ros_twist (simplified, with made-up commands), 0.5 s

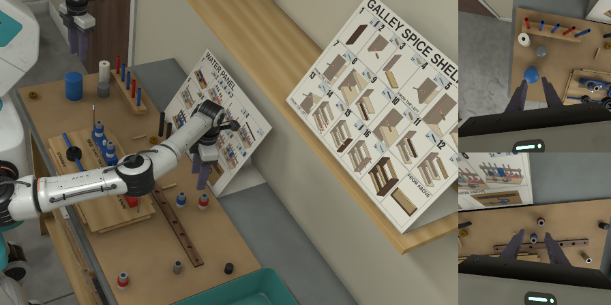R 616 -181 131, -1 1 -100, -23 -97 -1, 56. L 451 413 204, 0 0 -100, 30 -95 0, 40. Base. Camera -77 -1211 1452, 44 57 -69, 87 -48 15

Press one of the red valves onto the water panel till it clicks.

right_twist: {linear: {x: 0.032, y: -0.042, z: -0.063}, angular: {x: 0.00, y: 0.01, z: -0.05}}
right_gripper: {position: 0.056}
left_twist: {linear: {x: 0.000, y: 0.000, z: 0.000}, angular: {x: 0.00, y: 0.00, z: 0.00}}
left_gripper: {position: 0.040}
cmd_vel: {linear: {x: 0.000, y: 0.000}, angular: {z: 0.000}}
